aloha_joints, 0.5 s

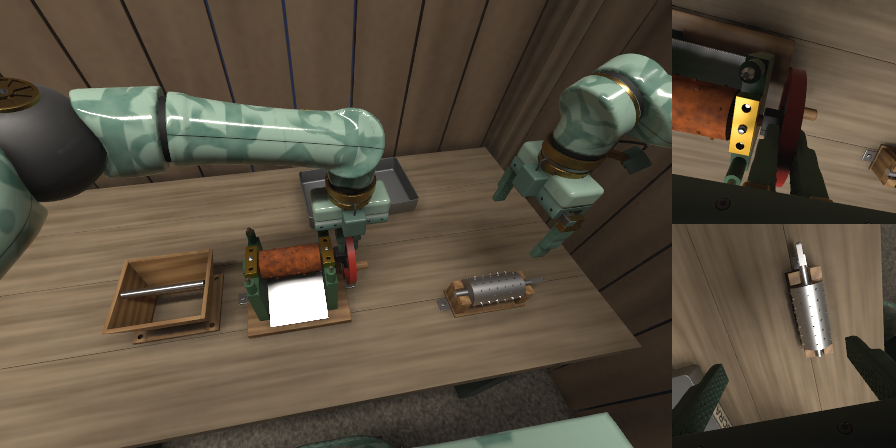R joints 103 74 -100 117 -123 103 101, 411 -358 198, 0 0 -100, -100 -1 0, 110. L joints 100 -3 -105 82 122 -90 111, 439 -75 153, 0 0 -100, 2 -100 0, 12. Torso joints 326. Base. Head -8 51. Camera 146 -11 576, 62 -9 -78, -14 -99 0
[1.747, -0.045, -1.836, 1.425, 2.121, -1.564, 1.937, 0.10, 1.792, 1.289, -1.740, 2.048, -2.147, 1.791, 1.760, 1.00, 0.326, 0.000, 0.000, 0.000, -0.145, 0.892]

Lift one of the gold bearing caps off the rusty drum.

[1.736, -0.128, -1.828, 1.325, 2.140, -1.580, 1.927, 0.00, 1.792, 1.289, -1.740, 2.049, -2.147, 1.791, 1.760, 1.00, 0.326, 0.000, 0.000, 0.000, -0.144, 0.891]
